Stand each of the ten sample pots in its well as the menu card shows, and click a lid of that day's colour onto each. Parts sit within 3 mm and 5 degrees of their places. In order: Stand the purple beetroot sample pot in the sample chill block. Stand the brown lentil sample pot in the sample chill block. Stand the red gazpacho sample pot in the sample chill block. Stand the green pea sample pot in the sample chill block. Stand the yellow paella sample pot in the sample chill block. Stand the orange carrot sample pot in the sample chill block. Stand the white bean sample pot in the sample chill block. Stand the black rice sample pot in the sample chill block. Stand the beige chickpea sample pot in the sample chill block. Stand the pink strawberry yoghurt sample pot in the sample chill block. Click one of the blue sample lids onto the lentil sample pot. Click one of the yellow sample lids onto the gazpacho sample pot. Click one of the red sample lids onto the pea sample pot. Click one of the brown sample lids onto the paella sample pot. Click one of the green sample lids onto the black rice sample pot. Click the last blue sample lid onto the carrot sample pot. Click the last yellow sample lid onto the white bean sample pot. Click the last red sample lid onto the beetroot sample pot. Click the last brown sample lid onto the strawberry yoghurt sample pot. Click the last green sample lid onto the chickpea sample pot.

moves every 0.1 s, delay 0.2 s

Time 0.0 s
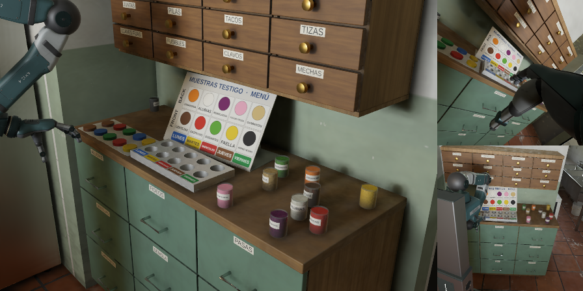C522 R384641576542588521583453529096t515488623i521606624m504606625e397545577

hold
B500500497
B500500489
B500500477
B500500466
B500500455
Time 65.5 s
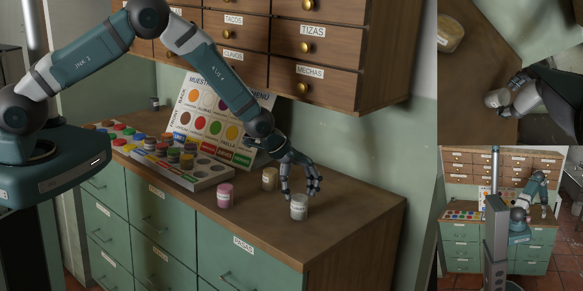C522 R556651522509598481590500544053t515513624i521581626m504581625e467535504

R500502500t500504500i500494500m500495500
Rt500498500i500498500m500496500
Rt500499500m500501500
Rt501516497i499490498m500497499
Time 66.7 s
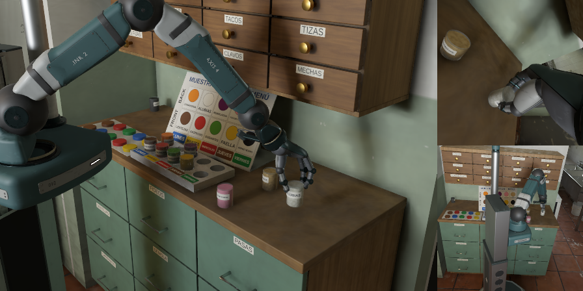C522 R552644526510598482588500547037t515523624i521575626m503574625e462530506

R461489543500490501500t502524493i500482496m501492498
R461491544500490500500t502523494i499483496
R460492544500490500500t502522494m501493498
R459493544500489501500t502521494i499484496
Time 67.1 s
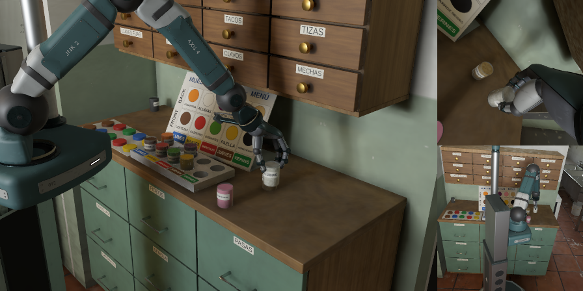C522 R537638542512598483582500558037t515522624i522574626m504574625e453521511

R459494545500489501500
R460494545500489500500t502524494i499483496m500492498
R460494544501489500500t502527492i499481495m500491497
R459494544500488500500t502528491i499480495
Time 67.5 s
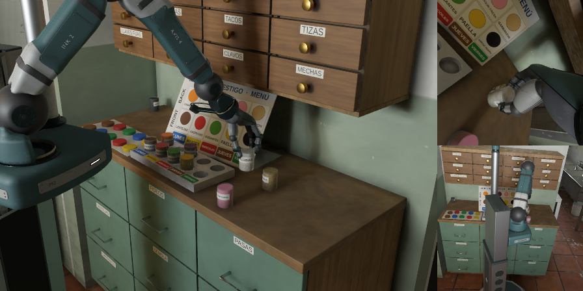C522 R521635560515598485572500570037t515522624i522574625m504574625e444516517

R459494545500488501500
R459494545500488501500
R459495544500488501500
R459496544501488500500
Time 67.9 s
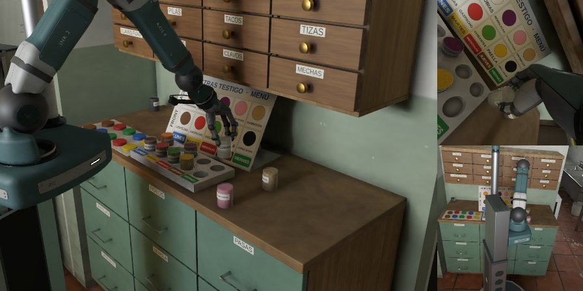C522 R505633577517598487559500581037t515522624i522574625m504573625e436514522

R459496545501488500500
R459497545501488501500t502527492i498481495
R459499545500489501500
R460504544500489501500
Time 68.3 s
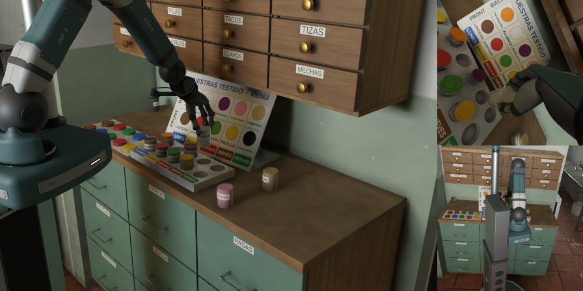C522 R489631595519598491544500590037t515522624i522574625m504574625e430513528

R462510542500489500500t502526493m501492498
R471518536501491500500
R481526527501494500500
R490530517i499482496
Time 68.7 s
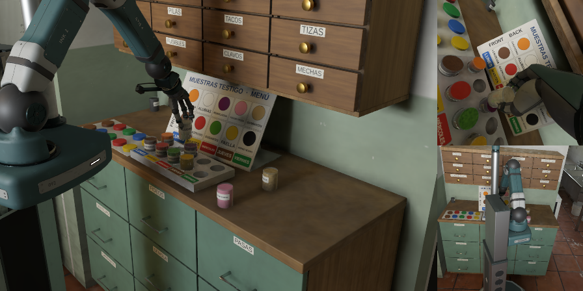C522 R473632612520598493529501596037t515522624i521574625m504573625e425516536

R496528510
R499517504
R499506501
hold
